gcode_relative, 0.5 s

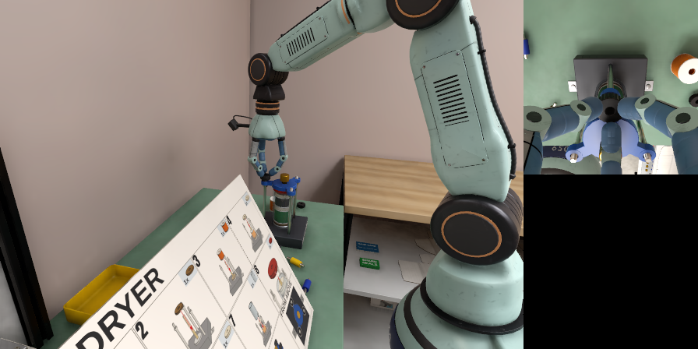R 388 -187 183, 0 0 -100, -49 -87 0, 16, tips 0 -17 146, 14 8 146, -14 9 146. Base. Camera 203 543 448, 24 -91 -35, -96 -27 3

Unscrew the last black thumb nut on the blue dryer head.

G91 G1 X0.0 Y0.0 Z0.0 A-0.1 B0.0 C-63.0 S20.2
